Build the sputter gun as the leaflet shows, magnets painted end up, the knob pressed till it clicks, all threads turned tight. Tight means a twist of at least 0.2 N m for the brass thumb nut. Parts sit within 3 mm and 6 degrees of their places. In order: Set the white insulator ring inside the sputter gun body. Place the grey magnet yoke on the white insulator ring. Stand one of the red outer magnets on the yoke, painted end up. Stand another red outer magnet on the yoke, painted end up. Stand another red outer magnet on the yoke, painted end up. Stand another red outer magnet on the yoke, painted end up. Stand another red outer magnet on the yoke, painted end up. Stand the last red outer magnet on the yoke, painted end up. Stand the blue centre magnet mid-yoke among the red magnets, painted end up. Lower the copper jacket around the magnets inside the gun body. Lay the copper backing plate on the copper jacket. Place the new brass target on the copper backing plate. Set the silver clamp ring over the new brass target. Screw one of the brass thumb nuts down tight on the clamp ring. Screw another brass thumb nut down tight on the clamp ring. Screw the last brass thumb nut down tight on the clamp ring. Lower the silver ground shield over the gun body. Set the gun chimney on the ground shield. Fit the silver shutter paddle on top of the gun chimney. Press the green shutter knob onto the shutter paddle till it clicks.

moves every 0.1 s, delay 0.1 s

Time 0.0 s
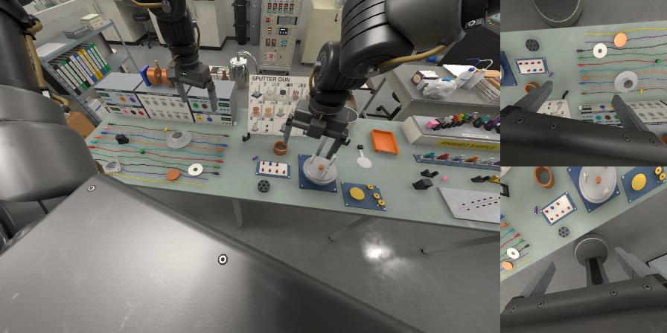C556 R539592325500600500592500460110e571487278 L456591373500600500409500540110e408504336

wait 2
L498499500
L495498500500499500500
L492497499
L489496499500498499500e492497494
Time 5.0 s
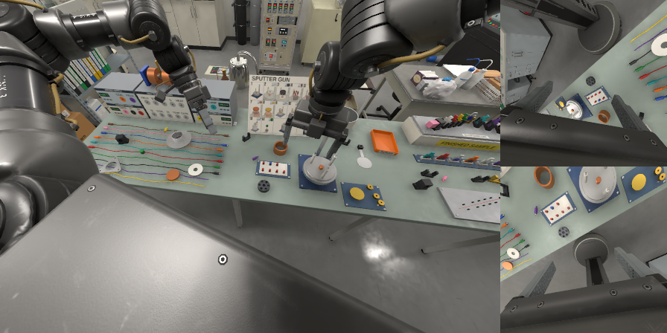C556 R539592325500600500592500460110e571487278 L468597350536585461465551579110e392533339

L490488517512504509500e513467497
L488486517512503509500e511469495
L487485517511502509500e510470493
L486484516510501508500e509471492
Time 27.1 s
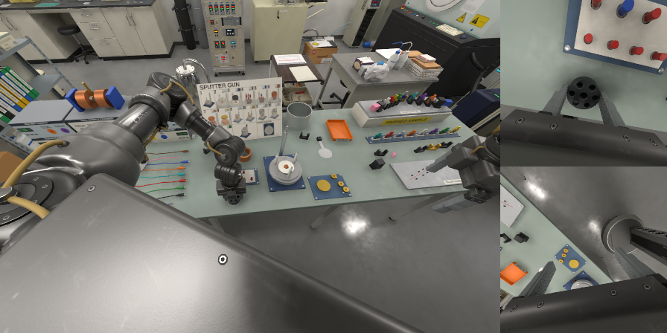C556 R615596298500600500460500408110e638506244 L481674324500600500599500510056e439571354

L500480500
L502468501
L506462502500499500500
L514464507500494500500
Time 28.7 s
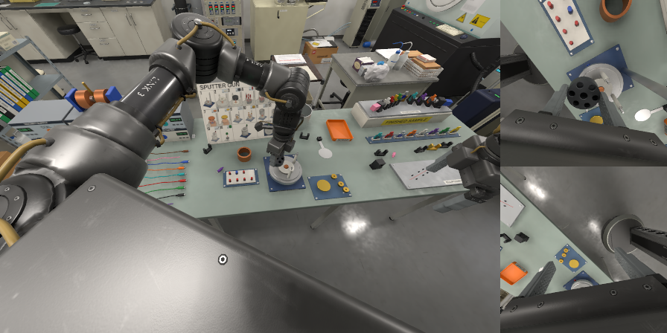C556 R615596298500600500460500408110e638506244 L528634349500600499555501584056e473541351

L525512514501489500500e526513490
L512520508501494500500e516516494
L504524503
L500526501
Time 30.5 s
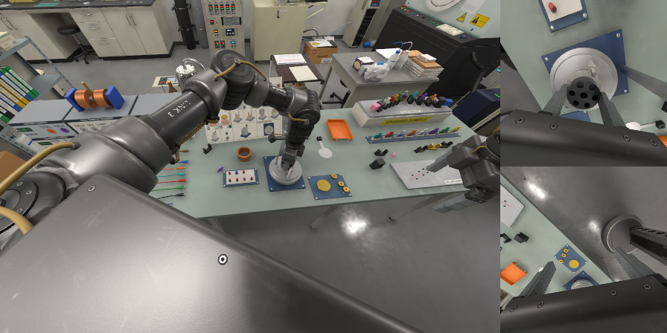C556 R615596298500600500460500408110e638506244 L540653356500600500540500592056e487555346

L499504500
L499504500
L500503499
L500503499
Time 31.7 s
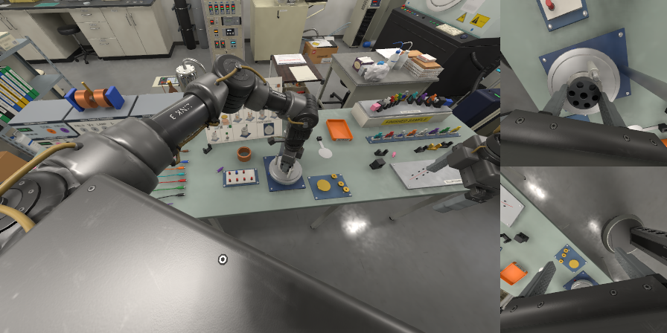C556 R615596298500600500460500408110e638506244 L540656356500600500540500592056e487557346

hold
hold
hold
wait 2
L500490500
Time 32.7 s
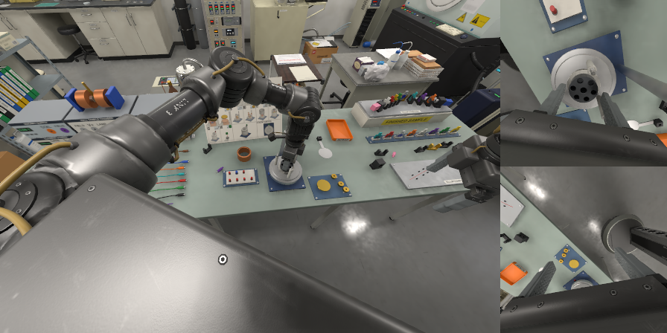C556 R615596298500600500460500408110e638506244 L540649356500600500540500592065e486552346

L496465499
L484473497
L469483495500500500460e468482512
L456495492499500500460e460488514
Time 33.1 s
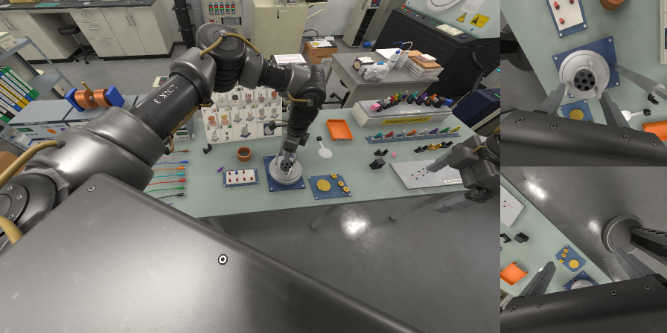C556 R615596298500600500460500408110e638506244 L538636356500600501540499592065e481543348

L449504491499500500460
L452518491
L458531491500500500474
L466541492
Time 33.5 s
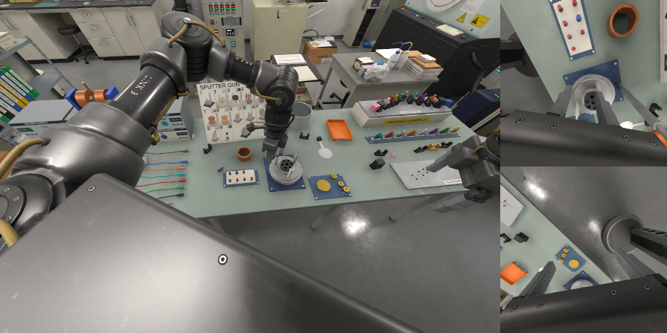C556 R615596298500600500460500408110e638506244 L518637352501600500540500592035e463542354

L471546494500499501500
L476545495
L479541496e489526500
L486531497
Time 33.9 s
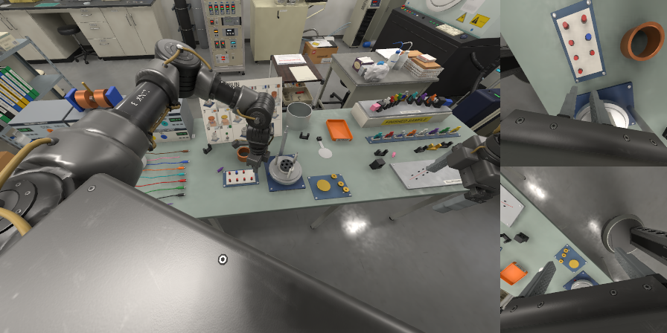C556 R615596298500600500460500408110e638506244 L505655349500600500539500592024e453555356

L492522499
L497512500
L500503500
hold
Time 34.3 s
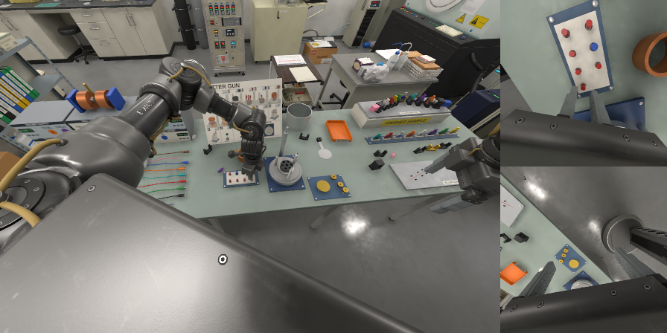C556 R615597298500600500460500408110e638507244 L501666348500600500539500592024e452563356

hold
hold
L500500500
hold
hold
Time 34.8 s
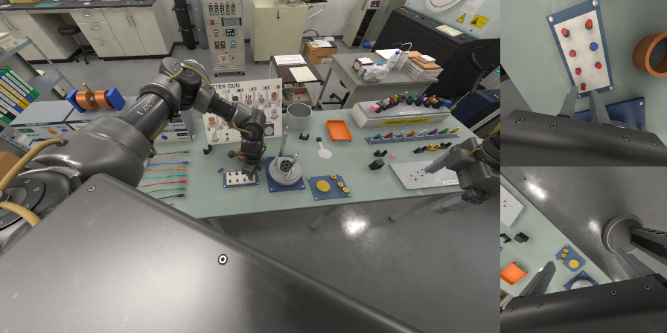C556 R615597298500600500460500408110e638507244 L501666348500600500539500592024e452563356

hold
L499506499
L499513499
L499517499499500500500
L500514500
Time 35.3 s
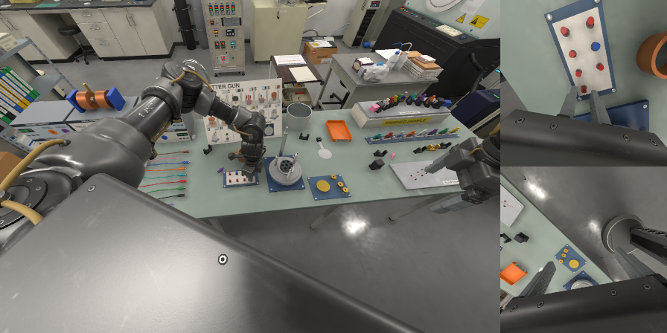C556 R615597298500600500460500408110e638507244 L501670348500600500539500592024e452565355

L500509500
hold
hold
L500499500500500500484
hold
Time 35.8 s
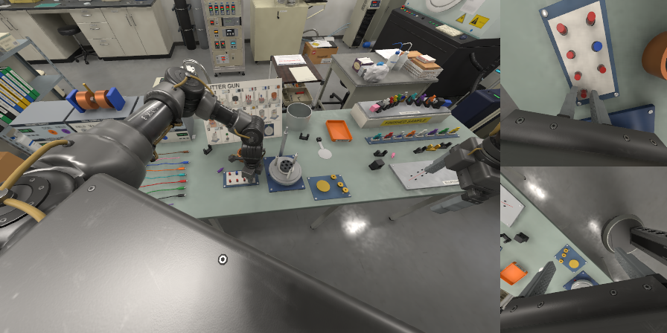C556 R615597298500600500460500408110e638507244 L501673348500600499539501592024e452568355

hold
hold
L500500500501500500497
hold
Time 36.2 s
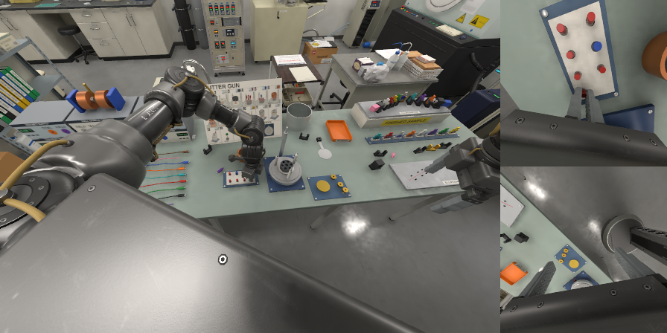C556 R615597298500600500460500408110e638507244 L501673348500600499539501592009e452568355

hold
L500492499
L500482499
L502472501
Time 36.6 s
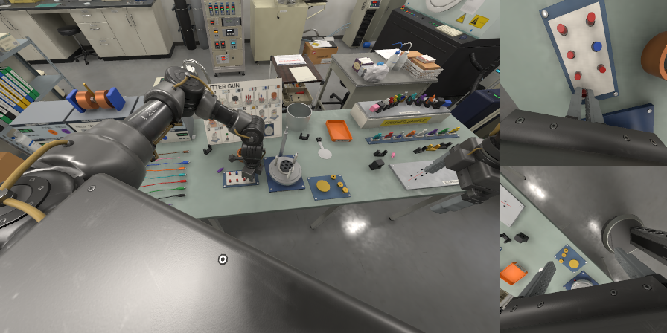C556 R615597298500600500460500408110e638507244 L501672348500600500539500592009e452567355

L505466501
L514464503e509473501
Re500500500 L523467504499500500500
L534469506
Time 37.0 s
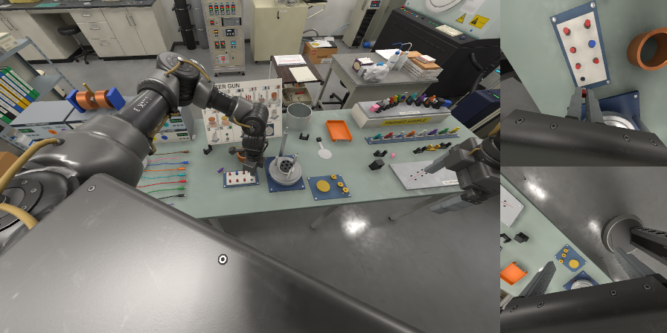C556 R615598298500600500460500408110e638507245 L504660348500600500539500592009e453559356

L539470507
L544469509
L544473508e538482490
L545479507e541485487
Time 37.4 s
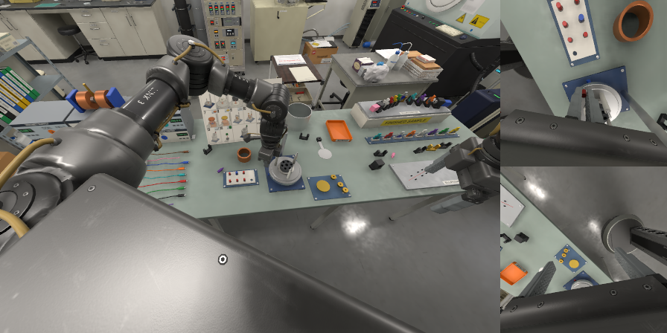C556 R615597298500600500460500408110e638507244 L519646352500600499539501592009e465550354

L546487508
L541497508
L533505506
L523511505
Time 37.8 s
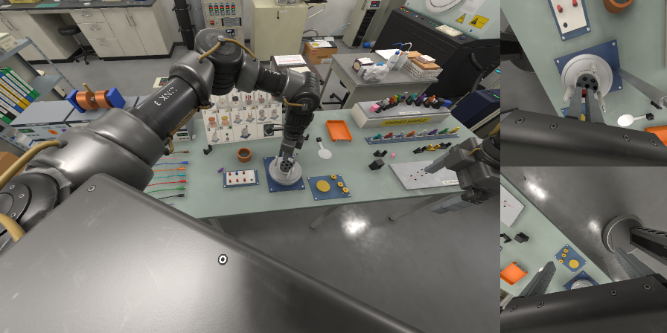C556 R615597298500600500460500408110e638507244 L538640355500600499539501592009e482547348

L513517503
L506519501
L502517500
L500510500
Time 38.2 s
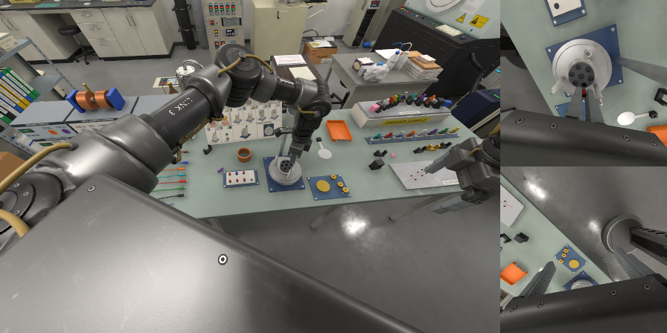C556 R615597298500600500460500408110e638507244 L545646357500600499539501592009e491552344

hold
L500500500
hold
hold
hold
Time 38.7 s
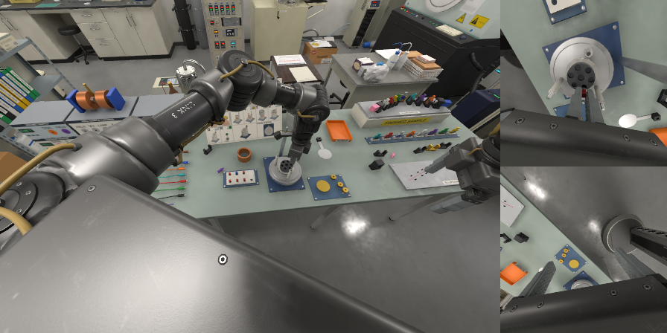C556 R615597298500600500460500408110e638507244 L545649356500600499539501592009e491554344

hold
L500501500
L499503500
L499505500
L499505500
L500505500
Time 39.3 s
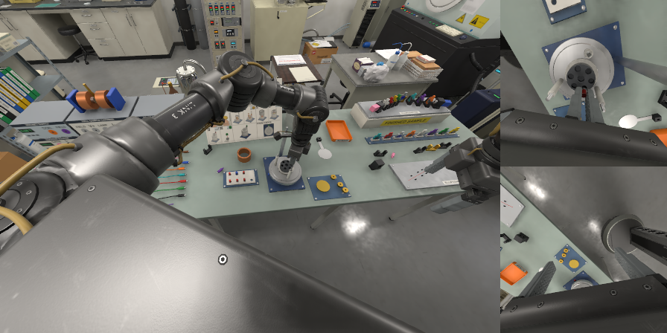C556 R615597298500600500460500408110e638507244 L545650357500600499539501592009e491555344

L500505500
L500505500
L500505500
L500505500
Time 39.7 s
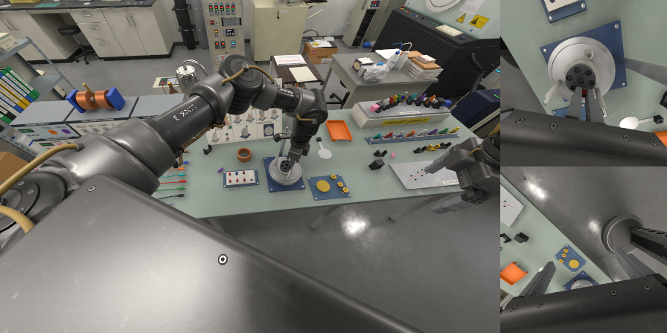C556 R615597298500600500460500408110e638507244 L545652357500600499539501592009e491556343

L500503500
L500502500
hold
hold
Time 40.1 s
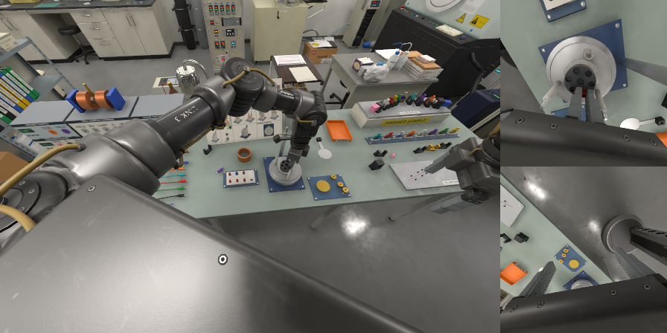C556 R615597298500600500460500408110e638507244 L545654357500600499539501592009e492557343

hold
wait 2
L500500499500500500506
hold
hold
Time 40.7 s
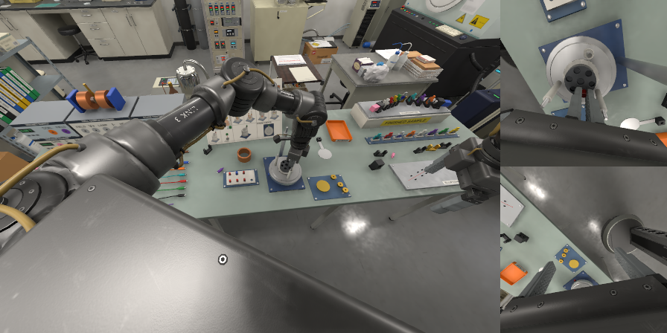C556 R615597298500600500460500408110e638507244 L545654357500600500539500592013e492557343

hold
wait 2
L499490500
L499480500
L500471501
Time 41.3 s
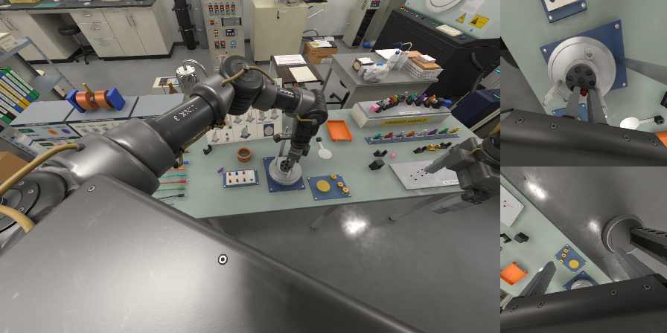C556 R615597298500600500460500408110e638507244 L545651356500600500539500592015e491557343

L499466500
L493466498
L484470497
L468485496e466482515
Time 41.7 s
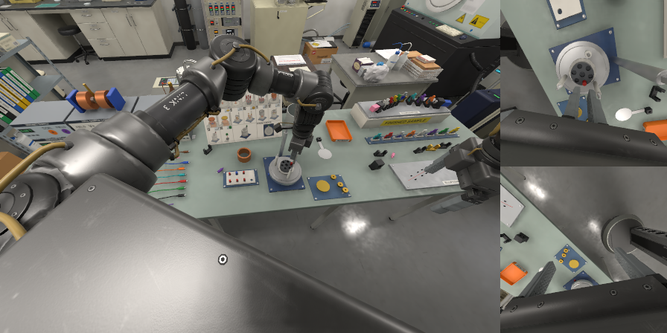C556 R615597298500600500460500408110e638507244 L543638356500600500539500592015e488548345

L454501494500501500509e458489517
L449517492e456501517
L452526492e458510515
L454533492
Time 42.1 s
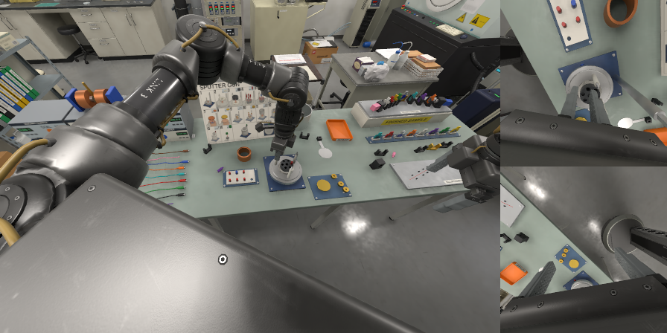C556 R615596298500600500460500408110e638506244 L525638353500600500540500592024e472542352

L455533492
L455533492
L455533492
L457531493
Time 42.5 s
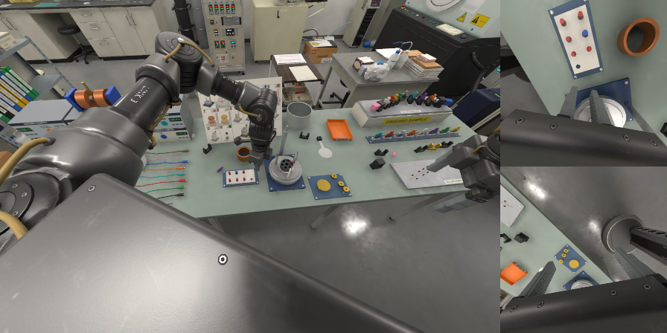C556 R615596298500600500460500408110e637506244 L506652350500600500540500592024e456550356

L462528493
L475524496
L488519498e493512499
L496511499e498504500
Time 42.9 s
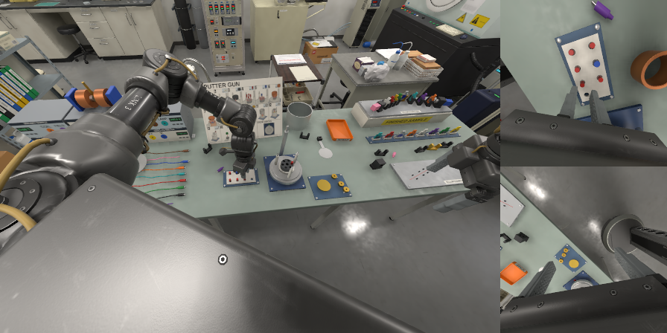C556 R615595298500600500460500408110e638506244 L493663347500600500540500592024e444558356

hold
hold
hold
L500500500
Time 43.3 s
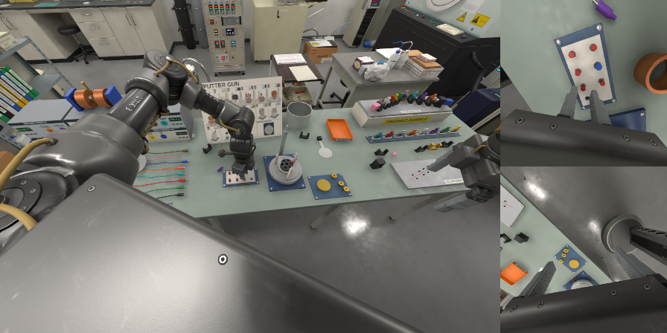C556 R615595298500600500460500408110e637506244 L492665347500600500540500592024e443559356

hold
hold
hold
L500506499
